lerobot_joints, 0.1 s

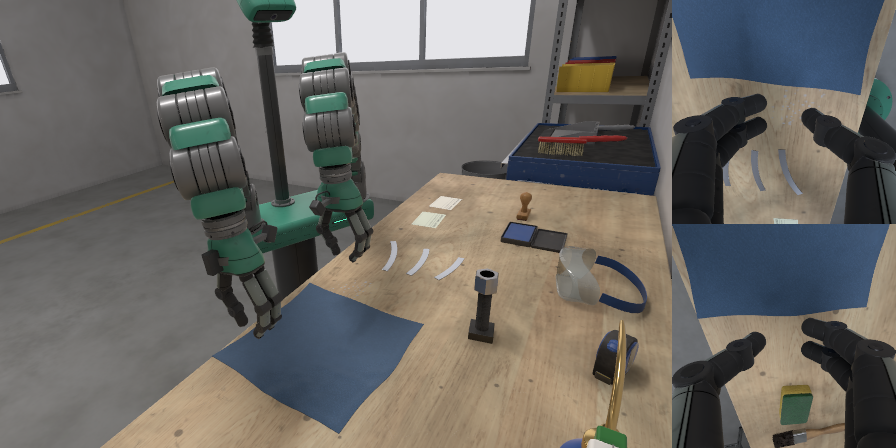R joints 21 20 -2 3 8 34 -39, 779 -411 1022, 12 5 -99, 91 39 13, 31, tips 0 -25 145, 12 23 146, -12 23 146. L joints -30 19 -2 4 -1 35 57, 673 -173 1021, 7 3 -100, -92 -40 -8, 31, tips 0 24 145, 12 -23 147, -12 -23 147. Camera 1289 -544 1400, -79 45 -41, 52 85 -6
{"right_j1.pos": 21.4, "right_j2.pos": 19.7, "right_j3.pos": -2.4, "right_j4.pos": 3.2, "right_j5.pos": 7.5, "right_j6.pos": 34.0, "right_j7.pos": -38.6, "right_grip.pos": 25, "right_thumb_x.pos": 0.0, "right_thumb_y.pos": -25.1, "right_thumb_z.pos": 145.4, "right_index_x.pos": 11.5, "right_index_y.pos": 23.5, "right_index_z.pos": 146.5, "right_middle_x.pos": -11.5, "right_middle_y.pos": 23.3, "right_middle_z.pos": 146.5, "left_j1.pos": -29.9, "left_j2.pos": 19.3, "left_j3.pos": -2.3, "left_j4.pos": 3.6, "left_j5.pos": -1.4, "left_j6.pos": 35.1, "left_j7.pos": 56.9, "left_grip.pos": 24, "left_thumb_x.pos": 0.0, "left_thumb_y.pos": 24.5, "left_thumb_z.pos": 145.1, "left_index_x.pos": 11.5, "left_index_y.pos": -23.2, "left_index_z.pos": 146.7, "left_middle_x.pos": -11.5, "left_middle_y.pos": -23.2, "left_middle_z.pos": 146.7}

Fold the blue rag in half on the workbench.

{"right_j1.pos": 20.3, "right_j2.pos": 20.8, "right_j3.pos": -3.5, "right_j4.pos": 2.5, "right_j5.pos": 6.3, "right_j6.pos": 34.5, "right_j7.pos": -35.3, "right_grip.pos": 25, "right_thumb_x.pos": 0.0, "right_thumb_y.pos": -25.5, "right_thumb_z.pos": 145.3, "right_index_x.pos": 11.5, "right_index_y.pos": 24.0, "right_index_z.pos": 146.5, "right_middle_x.pos": -11.5, "right_middle_y.pos": 24.0, "right_middle_z.pos": 146.5, "left_j1.pos": -29.1, "left_j2.pos": 21.2, "left_j3.pos": -3.1, "left_j4.pos": 2.0, "left_j5.pos": -3.4, "left_j6.pos": 35.0, "left_j7.pos": 56.7, "left_grip.pos": 25, "left_thumb_x.pos": 0.0, "left_thumb_y.pos": 24.7, "left_thumb_z.pos": 145.2, "left_index_x.pos": 11.5, "left_index_y.pos": -23.6, "left_index_z.pos": 146.8, "left_middle_x.pos": -11.5, "left_middle_y.pos": -23.6, "left_middle_z.pos": 146.8}
